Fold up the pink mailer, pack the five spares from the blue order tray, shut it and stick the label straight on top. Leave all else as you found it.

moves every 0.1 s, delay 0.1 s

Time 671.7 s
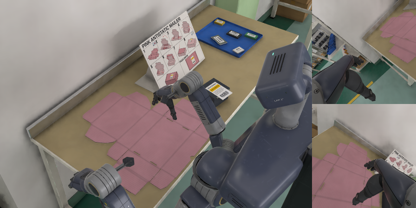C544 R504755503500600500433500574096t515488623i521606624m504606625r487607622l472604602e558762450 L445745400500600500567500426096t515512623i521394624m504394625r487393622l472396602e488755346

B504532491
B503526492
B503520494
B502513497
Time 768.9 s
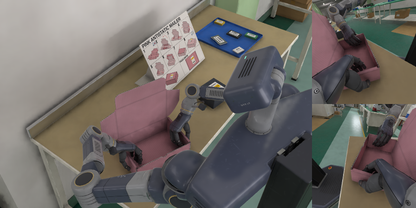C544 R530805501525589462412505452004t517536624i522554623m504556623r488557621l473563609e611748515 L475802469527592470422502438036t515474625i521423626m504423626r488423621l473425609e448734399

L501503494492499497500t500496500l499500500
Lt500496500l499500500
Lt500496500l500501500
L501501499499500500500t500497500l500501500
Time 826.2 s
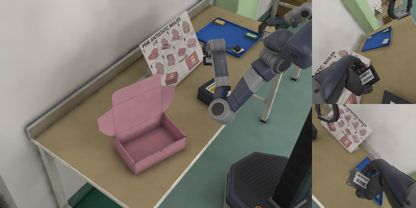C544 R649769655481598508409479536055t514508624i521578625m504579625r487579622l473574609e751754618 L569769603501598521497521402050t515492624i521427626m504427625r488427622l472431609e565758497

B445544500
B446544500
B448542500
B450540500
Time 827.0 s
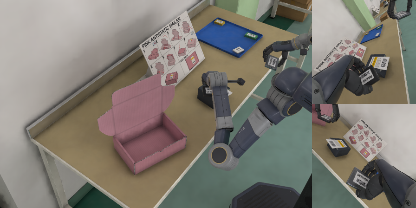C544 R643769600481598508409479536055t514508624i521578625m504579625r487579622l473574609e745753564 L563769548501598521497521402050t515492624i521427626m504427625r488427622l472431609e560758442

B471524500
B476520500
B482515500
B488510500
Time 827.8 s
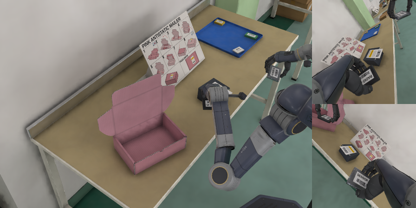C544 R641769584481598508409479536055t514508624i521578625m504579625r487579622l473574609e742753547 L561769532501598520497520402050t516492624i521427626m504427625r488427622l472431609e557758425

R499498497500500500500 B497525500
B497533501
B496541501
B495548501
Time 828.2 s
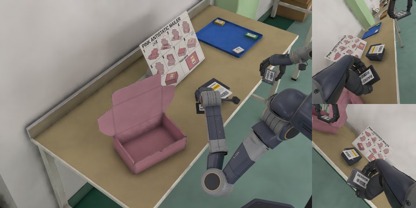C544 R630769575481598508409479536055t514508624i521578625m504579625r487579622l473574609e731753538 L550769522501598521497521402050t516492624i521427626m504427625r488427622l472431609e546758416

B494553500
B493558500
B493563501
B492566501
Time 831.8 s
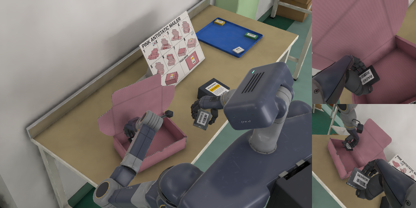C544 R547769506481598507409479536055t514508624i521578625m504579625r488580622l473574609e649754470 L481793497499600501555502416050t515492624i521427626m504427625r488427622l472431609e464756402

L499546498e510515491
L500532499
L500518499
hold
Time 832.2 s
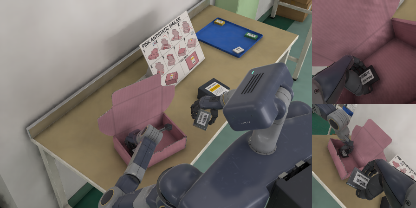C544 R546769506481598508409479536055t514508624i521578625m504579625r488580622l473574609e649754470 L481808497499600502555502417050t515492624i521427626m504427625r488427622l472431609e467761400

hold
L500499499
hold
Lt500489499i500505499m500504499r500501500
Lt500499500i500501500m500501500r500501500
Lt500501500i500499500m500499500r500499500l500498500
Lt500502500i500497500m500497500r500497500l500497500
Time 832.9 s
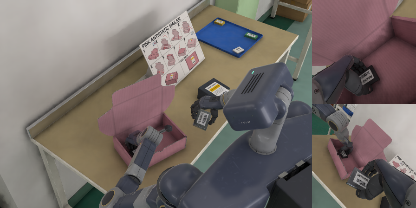C544 R546769506481598507409479536055t514508624i521578625m504579625r488580622l473574609e649754470 L481808497499600502555503417053t515494624i521426626m504426625r488426622l472430609e467761399

Rt502520498i500490499 Lt500503500i500496500m500496500r500495500l500495500
Lt500506500i500490500m500490500r500489500l500490500
Lt500505500i500488500m500488500r500487500l501484500
Lt500499500
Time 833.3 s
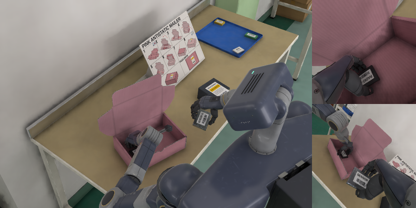C544 R546769506481598507409479536055t515508624i521578625m504579625r488579622l473574609e649754470 L481808497499600502555503417070t515499624i521414626m504415625r488414622l472414610e467761399

Lt500496500
Lt500496500l500497499
hold
hold
hold
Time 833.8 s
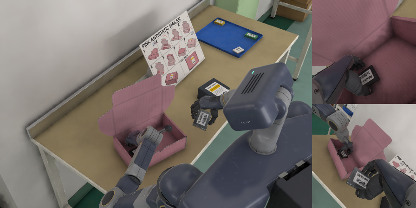C544 R546769506481598507409479536055t515508624i521578625m504579625r488579622l473574609e649754470 L481808497499600502555503417068t515495624i521412626m504412625r488411622l472410609e467761400

Lt500499500
L500488498
L501465498
R488501500499504499500t500519498 L501447496e488483509
R463506502497514497500 L501441494500501500500e486479510
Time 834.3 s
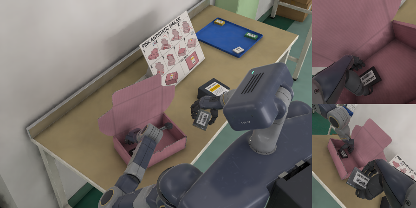C544 R546769506481598508409480536055t515508624i521578625m504579625r488579622l473574609e647754472 L481798497499600502555503417067t516494624i521412626m504412625r488411622l472410609e464757401

R443511504496521495500 L495448483501506500500e483486493
R436512505496523494500 L486462461504515501500e480499458
R436510504496524494500 L480474442506522501500e489517429
R438509503497524495500 L479480434507525501500e516536419
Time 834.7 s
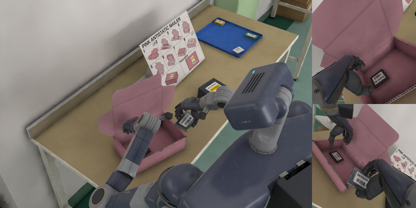C544 R519775509492600504426491566055t515508624i521578625m504579625r488579622l473574609e617753490 L477777482498600508538508408067t516494624i521412626m504412625r488411622l472410609e458757385

R445514503497521496500 L479482434508526502500e536540425
R460523503498515497500 L479483438508525502500e535525435
R475533503499510498500 L481485445506523502500e524508446
R488540502500506499500 L489490467504514501500e512500469
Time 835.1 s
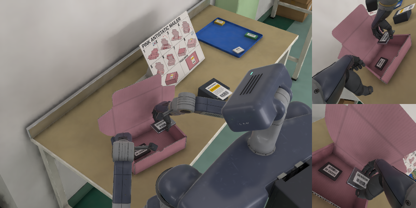C544 R502783509498600502442497581055t515508624i521578625m504579625r488579622l473574609e594752493 L469771458499598519506519402067t516494624i521412626m504412625r488411622l472410609e472769356

R497544501 L497497489
R501544501 L501500499
R502540500
R502529499
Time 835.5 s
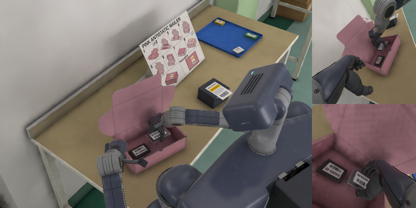C544 R499801509499600502445498583055t515508624i521578625m504579625r488579622l473574609e594759487 L467769453500598521498521402067t516494624i521412626m504412625r488411622l472410609e474768354

R502518499t499519498e502504497
R501508499
R501501500
hold
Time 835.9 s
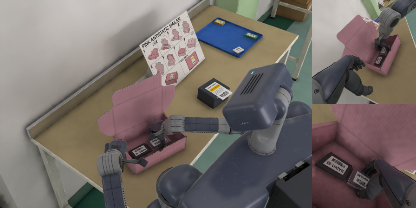C544 R500808509499600502445498583055t514508624i521578625m504579625r488580622l473574609e595760487 L467769453501598521498521402067t516494624i521412626m504412625r488411622l472410609e473768354

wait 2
Rt500515499i500492499m500496499r500498500
Rt500505500i500497500m500499500r500499500
Rt500499500i500501500m500501500r500501500l500501500
Rt500498500i500502500m500502500r500502500l500503500
Rt500497500i500503500m500503500r500504500l500504500
Rt500496500i500504500m500504500r500505500l500505500
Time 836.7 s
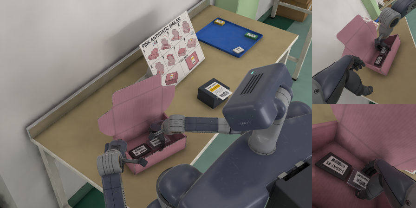C544 R500808509499600502445498583060t514506624i521581625m504581625r488582622l473577609e595760487 L467769453501598521498521402067t516494624i521412626m504412625r488411622l472410609e473768354

Rt500493500i500510500m500509500r500509500l500513500
Rt500493500
hold
Rt501499500l500504499
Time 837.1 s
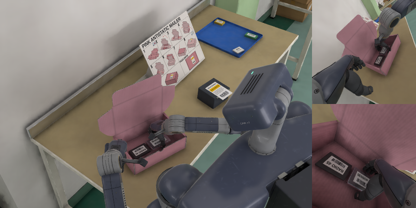C544 R500808509499600502445498583076t515499624i521590625m504590625r488591622l472591609e595760487 L467769453501598521498521402067t516494624i521412626m504412625r488411622l472410609e473768354

Rt501502500
Rt500503500
hold
Rt500502500
R501495500
R501474499
R502452498t500502500e498485513
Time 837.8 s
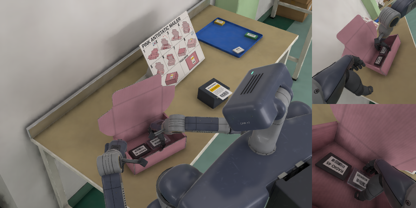C544 R500804509499600502445498583073t515502624i521590625m504590625r488591622l472591608e595759487 L467769453501598521498521402067t516494624i521412626m504412625r488411622l472410609e473768354

R505442497500499500500e498480516
R511443497500497501500e505482514
R532455496502488503500e534493506
R555469494504480504500e565508491
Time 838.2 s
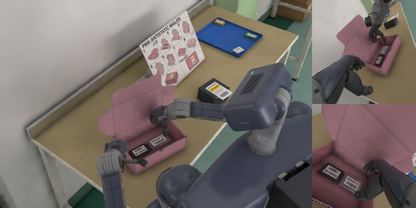C544 R506781508496600504438495579072t515503624i521590625m504590625r488591622l472591608e601753493 L467769453501598521498521402067t516494624i521412626m504412625r488411622l472410609e474768354

R568479492504476505500e573529464
R569482492504474506500e562542440
R566483494505474507500e552533437 L501500499
R563484495505476506500e547514447
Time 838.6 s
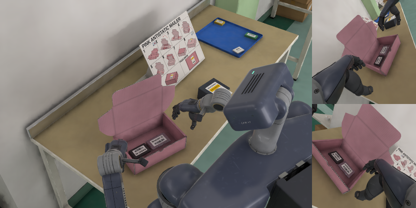C544 R535772506485599507415484550072t515503624i521590625m504590625r488591622l472591608e629766472 L467769453501598521498521402067t516494624i521412626m504412625r488411622l472410609e474769354

R546488496504482504500e533502466
R521495498
hold
hold
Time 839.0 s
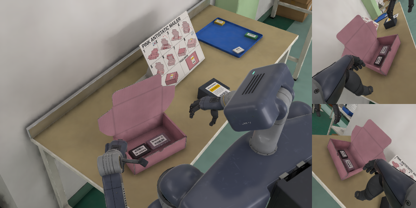C544 R546769506480598508409479536072t515503624i521590625m504590625r488591622l472591608e638767463 L467769453501598521498521402067t516494624i521412626m504412625r488411622l472410609e474768354

hold
hold
hold
B501495500
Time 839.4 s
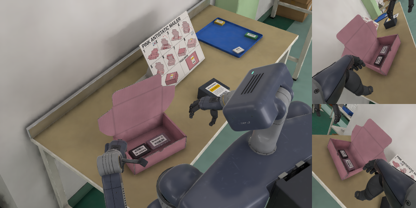C544 R546769506481598508409479536072t515503624i521590625m504590625r488591622l472591608e638767463 L467769453501598521498521402067t516494624i521412626m504412625r488411622l472410609e474768354

B502487500
B503479500
B504471499
B506463499
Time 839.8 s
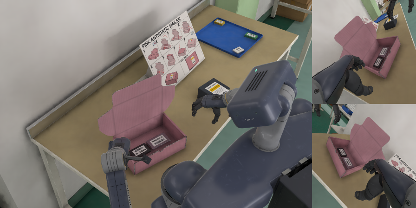C544 R552769511481598508409479536072t515503624i521590625m504590625r488591622l472591608e644767469 L473770458501598521498521402067t516494624i521412626m504412625r488411622l472410609e480768360

B507456499
B508450500
B508445500
B509441499
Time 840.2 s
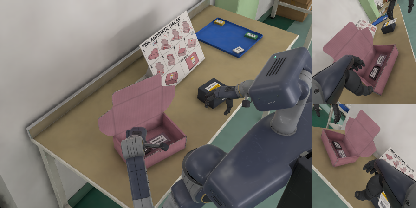C544 R571769528481598508409479536072t515503624i521590625m504590625r488591622l472591608e660767483 L492770476501598521498521402067t516494624i521412626m504412625r488411622l472410609e496768374

B509437499
B510433499
B511431499
B511431499
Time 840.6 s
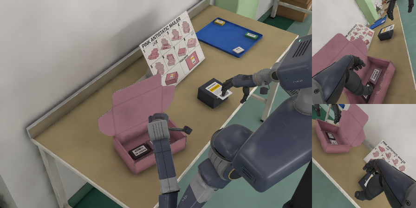C544 R594769548481598508409479536072t515503624i521590625m504590625r488591622l472591608e682767503 L514769496501598521497521402067t516494624i521412626m504412625r488411622l472410609e517768394

B510431499
B510432499
B510435499
B510438499
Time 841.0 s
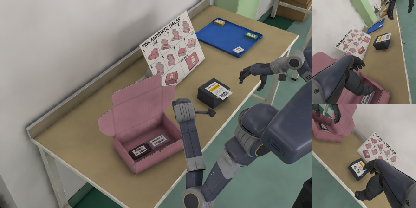C544 R614769566481598508409479537072t515503624i521590625m504590625r488591622l472591608e705767523 L534769514501598521497521402067t516494624i521412626m504412625r488411622l472410609e540768414

B509442499
B508447499
B507453499
B506459499
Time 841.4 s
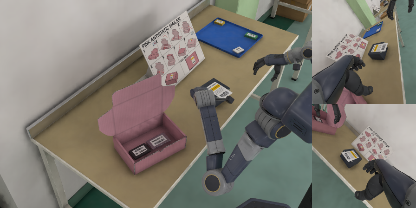C544 R632770582481598508409479537072t515503624i521590625m504590625r488591622l472591608e723767538 L552769530501598521497521402067t516494624i521412626m504412625r488411622l472410609e557768431

B505467500
B504475500
B503483500
B501490500
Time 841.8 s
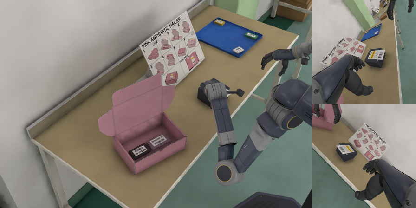C544 R641770590481598508409479537072t515503624i521590625m504590625r488591622l472591608e732767546 L561769538501598521497521402067t516494624i521412626m504412625r488411622l472410609e566768438

B501495500
B504494500
B510488500
B515481500
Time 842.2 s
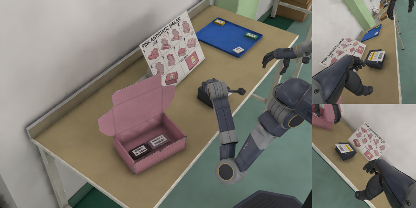C544 R642769593481598509409479537072t515503624i521590625m504590625r488591622l472591608e733767550 L563769541501598522497522402067t516494624i521412626m504412625r488411622l472410609e568768442

B519474499
B524468499
B528463500
B531458500
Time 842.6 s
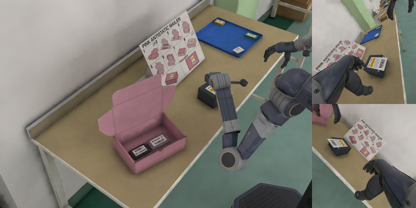C544 R648769609481598508410479537072t515503624i521590625m504590625r488591622l472591608e739767565 L569769557501598521497521402067t516494624i521412626m504412625r488411622l472410609e573768458

B534454500
B537450499
B539447499
B541445500
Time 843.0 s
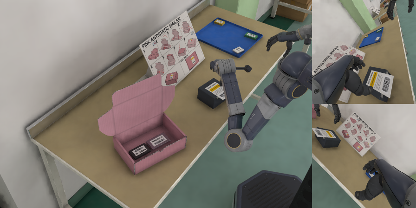C544 R658769634481598508410479537072t515503624i521590625m504590625r488591622l472591608e749767590 L578769582501598521497521402067t516494624i521412626m504412625r488411622l472410609e583768483

B542444500
B542444499
B541444499
B540445500
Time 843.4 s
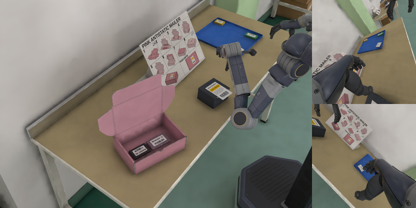C544 R669770663481598508410479537072t515503624i521590625m504590625r488591622l472591608e760767619 L589769611501598521496521402067t516494624i521412626m504412625r488411622l472410609e594768512

B539447500
B537450499
B535454499
B532458500
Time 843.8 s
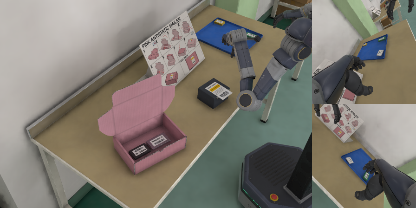C544 R679770689481598508410479538072t515503624i521590625m504590625r488591622l472591608e770767644 L599769637501598521496521402067t516494624i521412626m504412625r488411622l472410609e604768538

B528462500
B524468500
B519474500
B515480500
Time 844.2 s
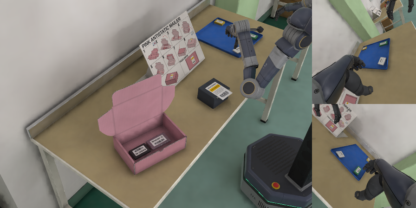C544 R686770706481598508410479538072t515503624i521590625m504590625r488591622l472591608e776767661 L606769654501598521496521402067t516494624i521412626m504412625r488411622l472410609e610768555

B510486500
B505493500
hold
hold
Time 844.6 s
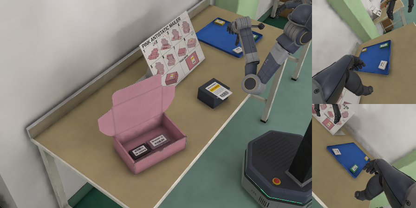C544 R687769710481598508410479537072t515503624i521590625m504590625r488591622l472591608e778767666 L607769658501598521496521402067t516494624i521412626m504412625r488411622l472410609e612769559

hold
hold
hold
hold
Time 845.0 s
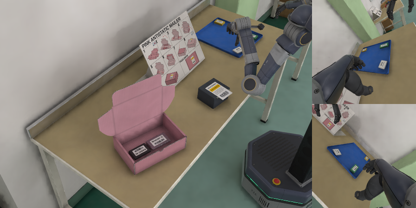C544 R687770710481598508410479538072t515503624i521590625m504590625r488591622l472591608e778767666 L607769658501598521496521402067t516494624i521412626m504412625r488411622l472410609e612768559

hold
hold
L515504521498506501500t499496500i500503499m500503500r500504500l500504501
L530509544497511501500
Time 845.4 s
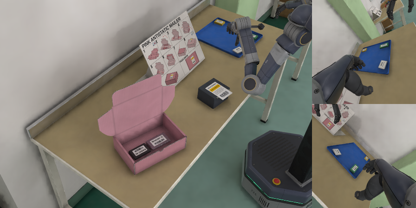C544 R687769709481598508410479537072t515503624i521590625m504590625r488591622l472591608e778767666 L609770662501598520493520402066t515494624i521413626m504413625r488412622l472411609e609767562

L536511554496513502500t500499500i500499500m500501500
L536510554496513502500t500494500i500502500m500502500e476481554
L537509553497513501500t500499500i500502500m500501500e483480557
L537509551497513501500e491480558
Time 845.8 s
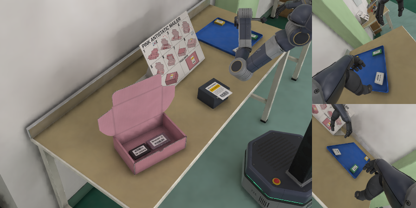C544 R687770710481598508410479537072t515503624i521590625m504590625r488591622l472591608e778767666 L624775685503599513473513404058t515489624i521416625m504416625r488415622l472413610e598760585

L536510552498513502500t500502500e499480560
L536510553498513502500e507479560
L537510553497513501500e515478560
L536511552497513501500e522477558
